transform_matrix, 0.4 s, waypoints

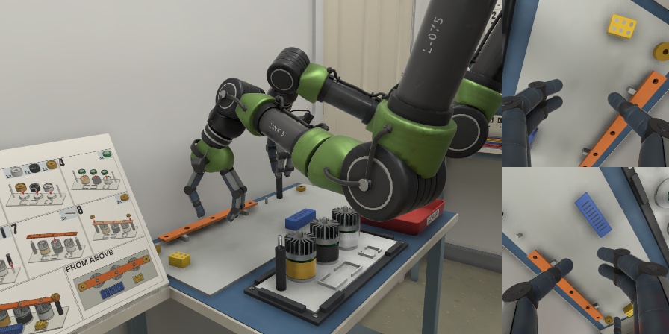R 575 -43 136, -2 1 -100, -86 52 2, 30, tips 0 -24 145, 12 23 146, -12 23 146. L 592 148 84, -4 1 -100, 93 35 -3, 55, tips 0 37 145, 12 -36 147, -12 -36 146. Base. Camera 2 701 375, 64 -73 -24, -75 -66 -4
right matrix: -0.517 -0.856 -0.017 0.575 -0.856 0.517 0.011 -0.043 0.000 0.021 -1.000 0.136; gripper: 0.030; thumb: 0.000 -0.024 0.145; index: 0.012 0.023 0.146; middle: -0.012 0.023 0.146
left matrix: -0.353 0.935 -0.037 0.592 0.935 0.353 0.006 0.148 0.018 -0.033 -0.999 0.084; gripper: 0.055; thumb: 0.000 0.037 0.145; index: 0.012 -0.036 0.147; middle: -0.012 -0.036 0.146
base: 0.000 0.000 0.000

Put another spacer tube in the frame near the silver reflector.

right matrix: -0.645 -0.764 0.001 0.681 -0.764 0.645 0.006 -0.182 -0.005 0.003 -1.000 0.116
left matrix: -0.010 0.999 -0.050 0.689 1.000 0.010 -0.006 0.027 -0.006 -0.050 -0.999 0.055; thumb: 0.000 0.037 0.146; index: 0.012 -0.036 0.146
